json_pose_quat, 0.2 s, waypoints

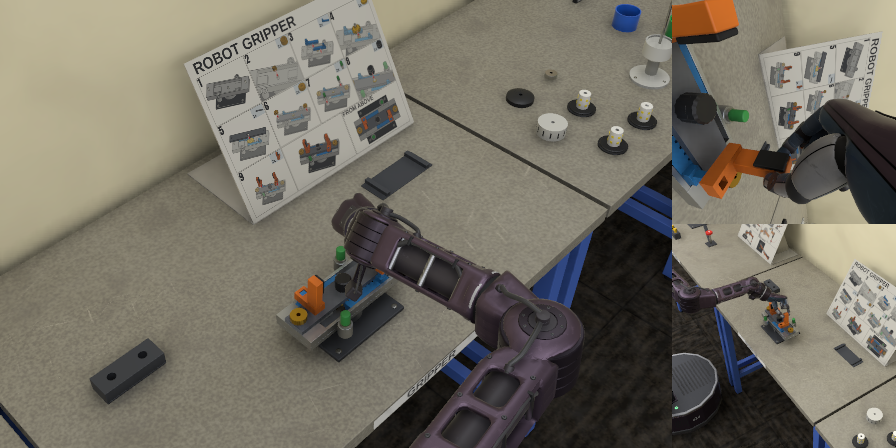R 444 -611 137, 0 -66 -75, 100 -2 2, 7, tips 12 27 105, 13 54 105, 6 38 52, -8 35 47, -18 35 43. Base. Camera -135 96 1046, 48 -53 -70, -74 -68 0
{"arm": {"position": [0.444, -0.611, 0.137], "rotation": [0.255, 0.671, 0.651, -0.248], "gripper": 0.007, "thumb": [0.012, 0.027, 0.105], "index": [0.013, 0.054, 0.105], "middle": [0.006, 0.038, 0.052], "ring": [-0.008, 0.035, 0.047], "little": [-0.018, 0.035, 0.043]}, "base": [0.000, 0.000, 0.000]}

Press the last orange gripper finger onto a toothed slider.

{"arm": {"position": [0.443, -0.611, 0.135], "gripper": 0.000, "thumb": [0.013, 0.039, 0.101], "index": [0.015, 0.041, 0.101], "ring": [-0.008, 0.034, 0.047]}}
